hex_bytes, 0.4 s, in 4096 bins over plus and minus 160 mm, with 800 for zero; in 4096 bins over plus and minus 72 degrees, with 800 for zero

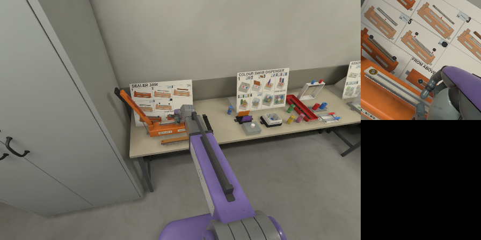R -29 781 709, -17 98 -4, -18 1 98, 0, tips 18 36 103, 19 60 105, 7 33 73, -8 29 66, -17 31 59. Base. Head -10 47. Camera 867, 0 73 68, 100 0 0

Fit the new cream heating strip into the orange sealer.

7EE7FE871800800800FE8800800800800800800800800800800800800800800800800800800800800
